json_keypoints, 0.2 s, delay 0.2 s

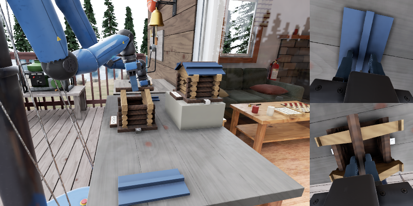R 392 89 175, 17 0 -98, 0 -100 0, 19. L 504 457 25, 17 0 -98, 0 -100 0, 37. Base. Camera 314 -715 362, 20 93 -31, 98 -21 2
{"right": {"points": [370.7, 88.4, 293.2, 391.5, 107.9, 175.1, 391.6, 69.2, 175.1]}, "left": {"points": [483.7, 456.7, 142.8, 504.6, 428.1, 24.6, 504.4, 484.9, 24.5]}, "base": [0.0, 0.0, 0.000]}

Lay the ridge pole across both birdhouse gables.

{"right": {"points": [370.7, 88.8, 292.7, 391.6, 117.2, 174.6, 391.7, 60.5, 174.6]}, "left": {"points": [483.5, 456.7, 142.8, 504.4, 446.6, 24.7, 504.3, 466.6, 24.6]}, "base": [0.1, 0.1, 0.000]}
